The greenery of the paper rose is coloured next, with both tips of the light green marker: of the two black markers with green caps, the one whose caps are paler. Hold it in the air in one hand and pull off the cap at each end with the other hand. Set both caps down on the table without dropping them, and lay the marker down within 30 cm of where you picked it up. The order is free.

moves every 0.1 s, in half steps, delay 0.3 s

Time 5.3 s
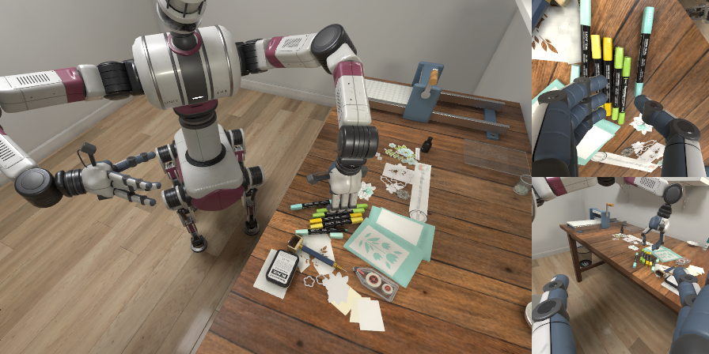C545 R429620383593512536537484409126t500424645i523602629m500574647r477602629e320586413 L548652385498598518488482598034t500527645i523475647m500475647r477475647e548575452

R498494506 Le481476499
L500494500
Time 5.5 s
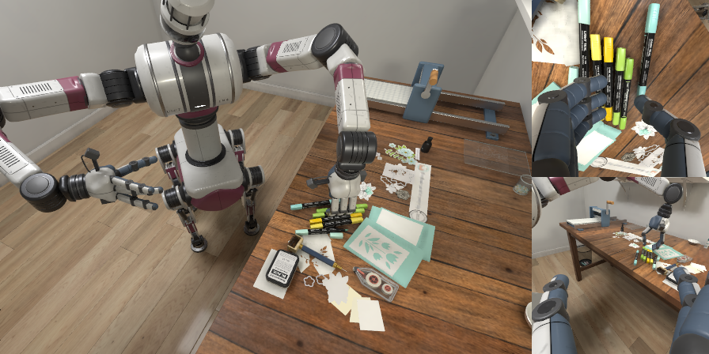C545 R429623383593513535537484409126t500424645i523602629m500574647r477602629e318593412 L548655385498598517488482598034t500527645i523475647m500475647r477475647e548574451

R500504500500500500500
hold
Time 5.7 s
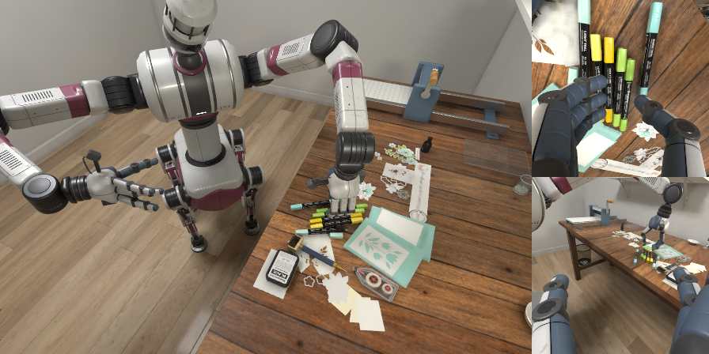C545 R429624384593513535537482409126t500424645i523602629m500574647r477602629e316598413 L548655385498599516488484598034t500527645i523475647m500475647r477475647e547571451

hold
R500500500 L502516516
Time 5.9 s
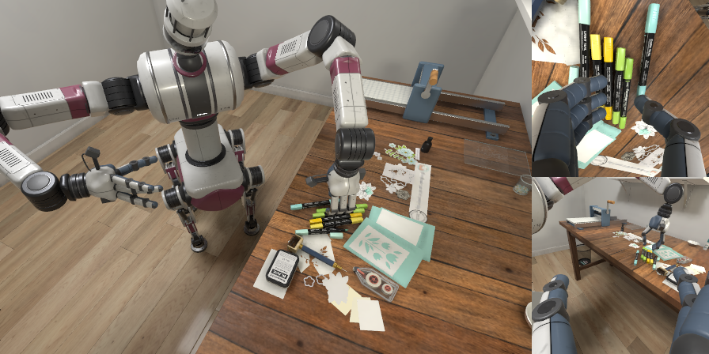C545 R429623385593512535537482409126t500424645i523602629m500574647r477602629e315598413 L548654385499599515488485598034t500527645i523475647m500475647r477475647e545570451

L505532530
L509540536
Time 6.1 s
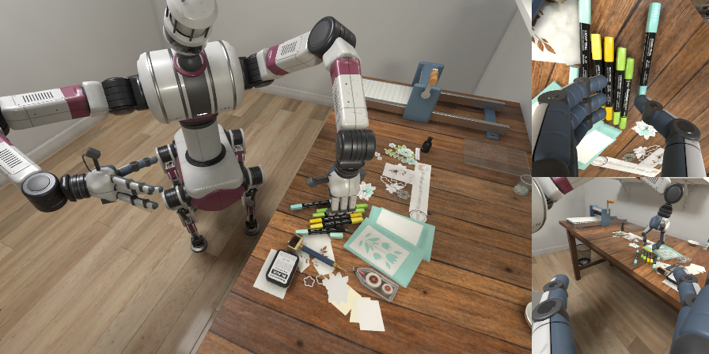C545 R429623384593513535537482409126t500424645i523602629m500574647r477602629e315598413 L548654385498599516488484598034t500527645i523475647m500475647r477475647e545570451

L508538533
L506538524
